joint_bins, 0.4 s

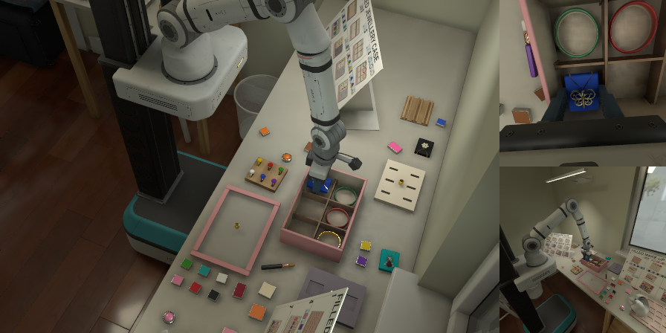R joints 16 50 112 6 18 -22, 519 -120 51, -1 4 -100, 0 -100 -4, 47. Torso joints 581. Base. Camera 677 -993 1279, -24 55 -80, 92 39 0

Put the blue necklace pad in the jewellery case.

127 139 124 130 122 127 85 128 128 128 128
